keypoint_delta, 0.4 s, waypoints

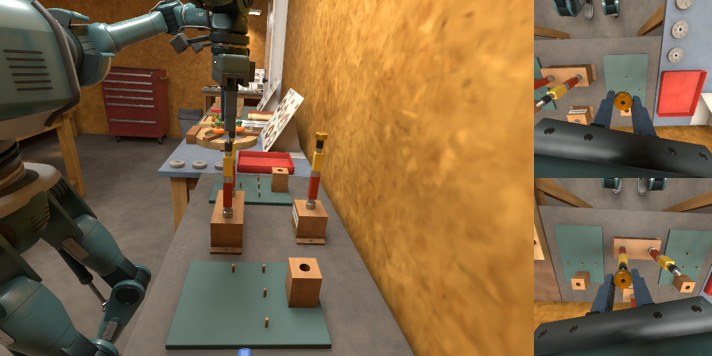R -68 118 525, -1 100 1, -32 -1 95, 27. L -101 115 785, 0 100 0, 21 0 98, 27. Base. Camera 1203, 3 40 92, 100 -7 0

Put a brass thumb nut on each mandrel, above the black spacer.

R500509500501500505505500496 L499500500500500495502500506 B500500500
